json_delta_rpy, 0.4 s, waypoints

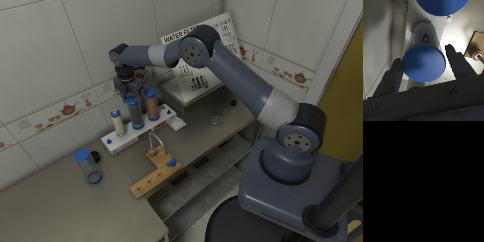R 704 -32 966, 1 0 -100, -100 -9 -1, 66. Base. Camera 141 544 1614, 35 -62 -71, -89 -46 -3

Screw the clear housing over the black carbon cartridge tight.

{"arm": {"position": {"x": -0.1, "y": -0.1, "z": -0.3}, "rotation": {"roll": 0.4, "pitch": -0.2, "yaw": -35.4}, "grip": 0.47}}
